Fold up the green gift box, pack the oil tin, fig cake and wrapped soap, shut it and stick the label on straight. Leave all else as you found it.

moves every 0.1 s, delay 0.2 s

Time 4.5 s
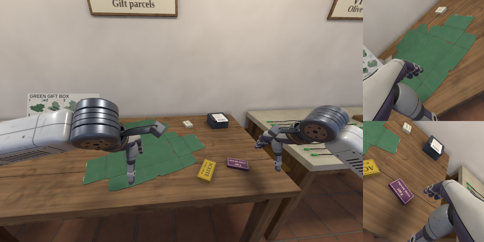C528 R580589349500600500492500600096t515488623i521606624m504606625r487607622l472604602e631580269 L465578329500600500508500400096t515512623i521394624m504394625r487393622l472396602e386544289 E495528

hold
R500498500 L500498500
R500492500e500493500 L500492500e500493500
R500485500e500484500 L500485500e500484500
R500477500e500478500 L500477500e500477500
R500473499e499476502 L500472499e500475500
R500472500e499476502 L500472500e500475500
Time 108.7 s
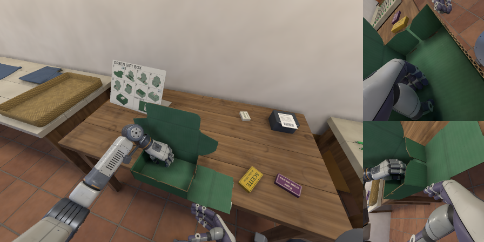C544 R510646274402499520517553583096t515488623i521606624m504606625r488607621l473601604e606600193 L477654335502600507403501524030t516477624i521431625m504432625r487431622l472429609e415621272 E493545

R520519515510512510500
R516505513510508506500
R511492511510505500500
R504478510509500492500
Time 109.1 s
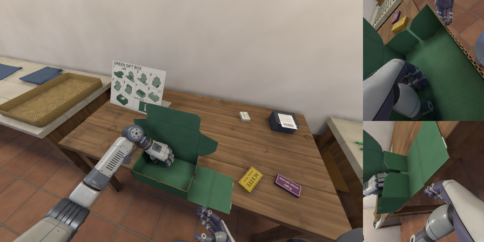C544 R518658278408484536524550583096t515488623i521606624m504606625r488607621l473601604e601606195 L477655335502600507403501524030t516477624i521432625m504432625r487431622l472429609e415621272 E493545

R498470509509498487500
R495470510510496485500
R493477511512495486500
R493483512514494486500
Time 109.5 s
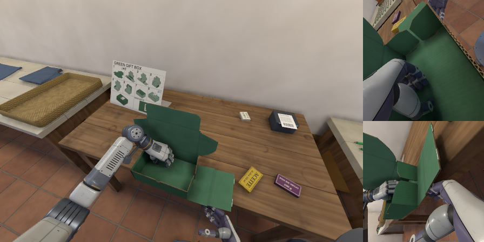C545 R520651281407488535528538588096t515488623i520606624m504606625r488607621l473601604e602604193 L477655335502600507403501524030t516477624i521432625m504432625r487431622l472429609e415621272 E493545

R494487511514494486500i502499500m500499500r500499500
R496487510514494486500i503499500
R497487510514494486500t500501501i503498501l499502499
R497487510514493486500
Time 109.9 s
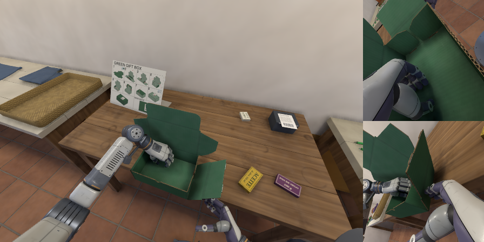C545 R517644283404501527527517595096t515488623i519606624m504606625r488607621l473601604e603603193 L477655335502600507403501524030t516477624i521432625m504432625r487431622l472429609e415621272 E493545

R497487511514493486500i502498501m500499501r500499500
R497487511514493487500m500499500l500502499
R496487512514494486500t500501500i501498500m500498500l500501499
R495487513514494486500t500501501m500499500
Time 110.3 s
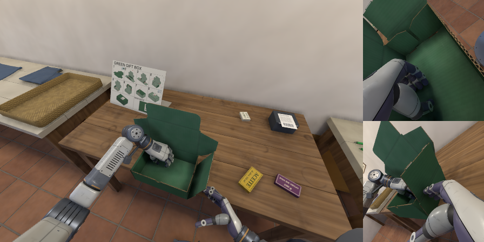C545 R516639286403515520519494598096t515489623i521604625m504605625r488605622l472602604e606603197 L477655335502600507403501524030t516477624i521432625m504432625r487431622l472429609e415621272 E493545

R494487513513494486500m500499500r500499500
R494487513513493486500i501499500
R494487513513494487500t500501500i500497501m500499500r500498500l500499501
R494491514514494486500i500496501m500499500
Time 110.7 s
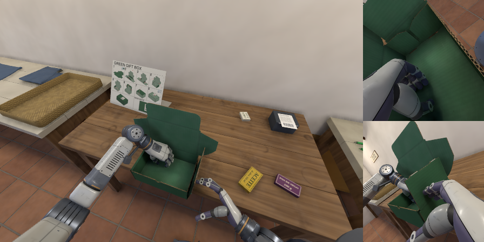C544 R515634290406531517508472596096t515490624i522602625m504604625r488604622l472603603e610603202 L477655335502600507403501524030t516477624i521432625m504432625r487431622l472429609e415621272 E493545

R493495515514494486500t500502500i499498501r500498500l500498501
R493498515513495485500m500498500
R494499515512495485500t500503501m500499500r499498500l500499501
R493499514513495485500t500501500i500502499m500498500l501498501
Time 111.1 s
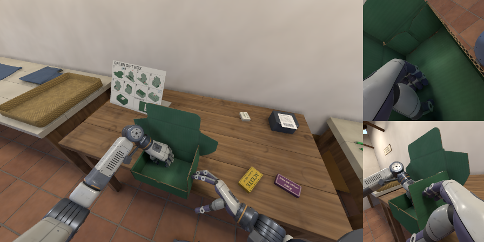C544 R513630295413547516491453588093t515492624i521598626m504603625r488602622l472601604e615605213 L477655335502600507403501524030t516477624i521432625m504432625r487431622l472429609e415621272 E493545

R493500514513495485500t500502500m500499500r500498500l500500501
R493502514513495485500t500506501i500501500m500498500l500499501
R494504515513495485500t500511502i500497501m500497501r500497500l500498501
R494506516513495485500t500515502i500494501m500496501r500498500
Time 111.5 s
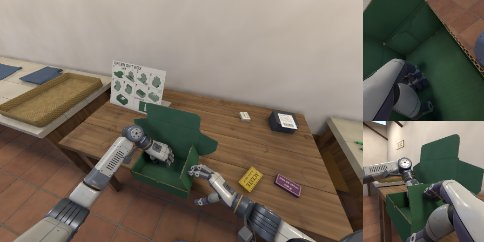C545 R511630299422559520477442578090t515494624i521598626m504601625r487600621l472600605e617606221 L477655335502600507403501524030t516477624i521432625m504432625r487431622l472429609e415621272 E493545

R495507516512495485500t500508500i500496500m500498500r500497500l500498501
R495507515512495485500t500507500i500496500m500498500
R495507514512495486500t500506500i500496500m500498500
R496505510508497491500t500489499i500503499m500499500
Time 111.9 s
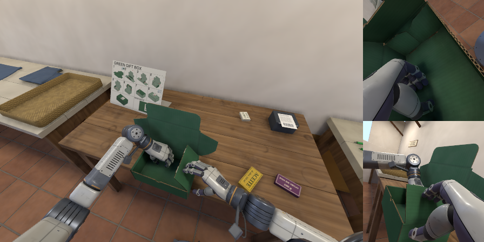C544 R509632304434570527459436565072t515508626i521593627m504597626r488598621l472598606e620606232 L477655335502600507403501524030t516477624i521432625m504432625r487431622l472429609e415621272 E493545

Ri499505499
R499502503499500499500i499506498
hold
Ri500500499
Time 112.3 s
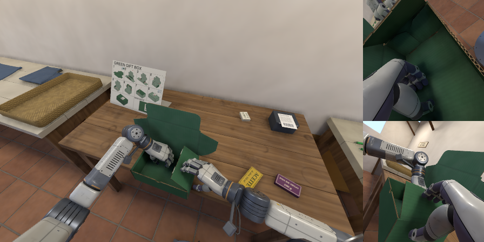C545 R508633307442574533448435555080t515500625i521596626m504595625r488596621l472597606e621606240 L477655335502600507403501524030t516477624i521432625m504432625r487431622l472429609e415621272 E493545

Ri500499501m500501500
R500502505502500496500t500501500i500496501m500499500r500499500l500499500
R501502508506499490500t500506501i500494501m500498500
R502502511509499484500t500511501i500492501m500496500r500498500l500499500e506492526
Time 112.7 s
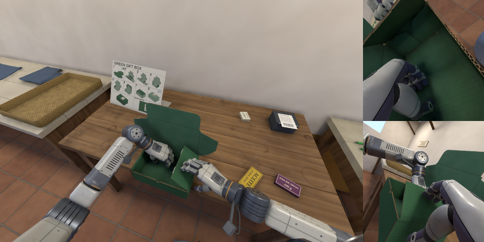C544 R508633307442575533448435555083t515498625i521597625m504596625r488596621l472597606e621606240 L477655335502600507403501524030t516477624i521432625m504432625r487431622l472429609e415621272 E493545

R502502511511499482500t500513501i500491501m500496500e505492529
R501502510511499482500t500507500i500494500r500498500l500499501e501495526
R499503509511499482500t500507500i500494500m500497500
R498504508510499481500t500502499i500496500r500498500l500498501
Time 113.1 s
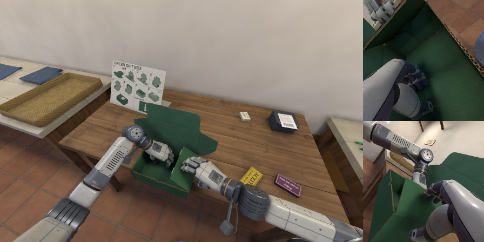C545 R510633310457580543434440546066t515509626i521590626m504592625r488595621l472595606e623603250 L477655335502600507403501524030t516477624i521432625m504432625r487431622l472429609e415621272 E493545

R497504508510499482500t500491499i500504500m500501500
R496504507510499482500t500490499m500501500r500498500l500498501
R495505507510499483500i501505499
R495506507507499484500t500501500i501500500m500499500r500496500l500497501
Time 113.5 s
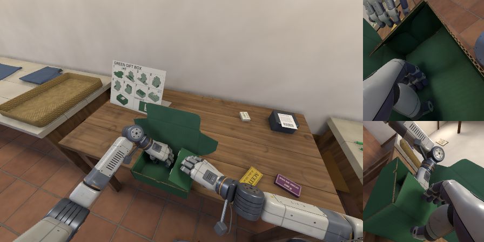C544 R510634313474581553422451538063t515511625i521588626m504590625r488593621l472594608e621604256 L477655335502600507403501524030t516477624i521432625m504432625r487431622l472429609e415621272 E493545

R496506508502500488500t500508500i500496500m500498500
R497505509499500491500t500512500i500494501m500497500r500495500l500496501
R498505510497500492500t500513499i500493500m500496499
R497506510496500491500i500493500m500496500r500495500l500495500
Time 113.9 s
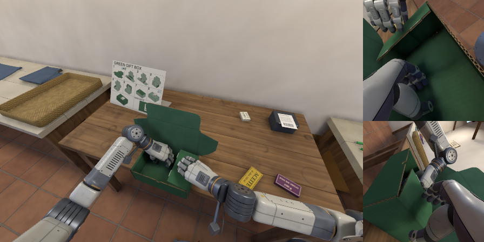C544 R509635315492579560412465533066t515508625i521590626m504589625r488589621l472590609e615609263 L477655335502600507403501524030t516477624i521432625m504432625r487431622l472429609e415621272 E493545

R497507510495500489500t500509499i500491500m500494500
R497507510494500487500i500492499m500493500r500495500l500495500
R498508511494500485500t500509499i500491500m500494500r500494500l500495500
R498509512494500484500
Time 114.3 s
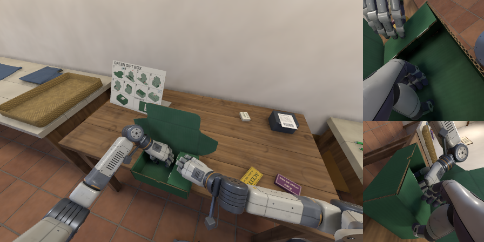C544 R508637317500582557409477534051t515519624i521584626m504585625r488584621l472585609e611611268 L477655335502600507403501524030t516477624i521432625m504432625r487431622l472429609e415621272 E493545

R499511513494500484500t500512498i500492499m500495499r500493500l500494500
R500512513495500487500t500512498i500493499m500495499r500494500l500494500
R501514513495500489500t500513498i500493499m500495500r500495500
R502515512496500492500
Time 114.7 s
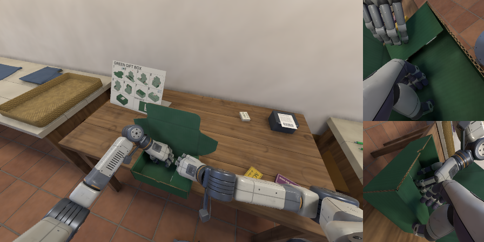C544 R509639320517584551406498535043t516520624i521577625m504578625r488577621l472579609e603613278 L477655335502600507403500524030t516477624i521432625m504432625r487431622l472429609e415621272 E493545

R503515511497501495500i500497500
R504515510499501499500t500514498i500496500m500497500r500498500l500498500
R505515509501500504500i500496500r500497500l500496500
R505516507503500507500t501513497i500495499m500497499r500496500
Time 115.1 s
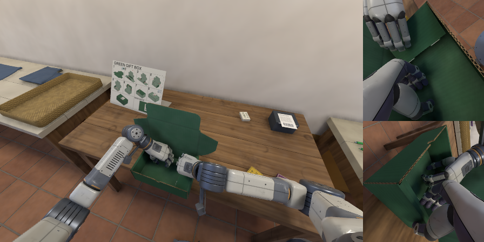C544 R510643322528584547407511535036t516522624i520572625m504573625r488573621l472575609e600613282 L477655335502600507403501524030t516477624i521432625m504432625r487431622l472429609e415621272 E493545

R504519506503500509500t501513497i500495499m500497499r500496500l500496500
R503518505502500507500m500497500
R501512504t502511498
Ri500496500m500498500r500499500l501499500
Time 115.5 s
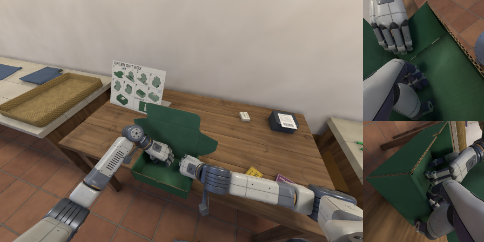C544 R512648324522584549406504535028t515527623i520569624m504570624r488569621l472571609e604612277 L477655335502600507403500524030t516477624i521432625m504432625r487431622l472429609e415621272 E493545

R498504503500500501500t503510498r500498500l501499500
Rl500498500
Rt503511498
R499504503t504515497i500495499m500498500
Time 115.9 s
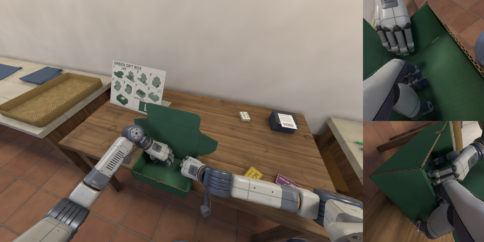C544 R512650324520584550406501535024t514528623i520567624m504567624r488566621l473569609e606612275 L477655335502600507403501524030t516477624i521432625m504432625r487431622l472429609e415621272 E493545

R500502502502500500500t505528490i500487497m500495499
R502501502505500499500t507539481i500480493m500491497
R502499501507500498500e502500496
R501498501507500498500t506539480i500476491m500489496r500497500l500497500
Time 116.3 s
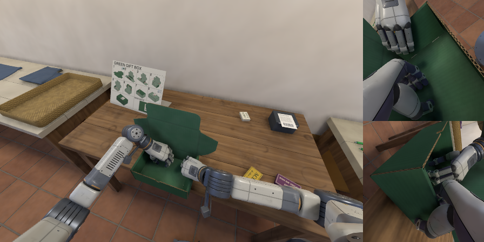C544 R513650324520583552406500535021t515530623i520567625m504566624r488565621l472567609e606612275 L477655335502600507403501524030t516477624i521432625m504432625r487431622l472429609e415621272 E493545

R501498501505500499500t506537481i499476491m500488496r500496500
R500498501504500499500t505536481i498478492m500489496r500496500l501496500
R497497501t505533482m500491498r500496500l501496500
Rt505532482i500483494m500491497r500497500l500496500
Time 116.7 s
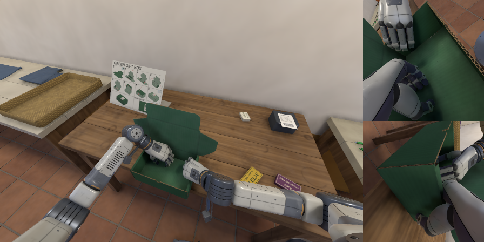C545 R515650323523578558406501535004t517539621i521558622m504559622r488562621l472565609e607612273 L476655335502600507403500524030t517477624i521432625m504432625r487431622l472429609e415621272 E493545

Rt505533481i501482493r500497500l500497500
Rt505535481m501490496r500497500l500497500
Rt505535480i499481492m501489496r500493498
hold
